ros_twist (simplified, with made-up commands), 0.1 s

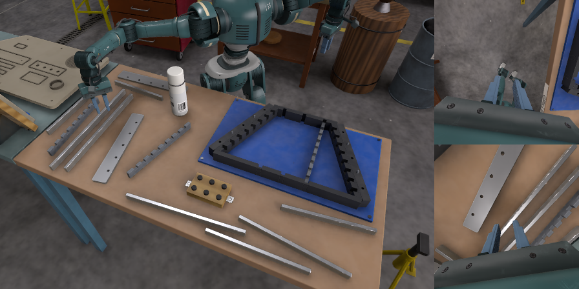R 138 -710 111, 15 -2 -99, 4 -100 3, 28. L 325 246 209, 0 0 -100, 38 -92 -1, 28. Base. Camera 1159 -727 936, -58 31 -75, 47 88 0

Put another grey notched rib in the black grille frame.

right_twist: {linear: {x: -0.072, y: -0.087, z: -0.001}, angular: {x: 0.03, y: -0.06, z: -0.70}}
right_gripper: {position: 0.028}
left_twist: {linear: {x: 0.000, y: 0.000, z: 0.000}, angular: {x: 0.00, y: 0.00, z: 0.00}}
left_gripper: {position: 0.028}
cmd_vel: {linear: {x: 0.000, y: 0.000}, angular: {z: 0.00}}
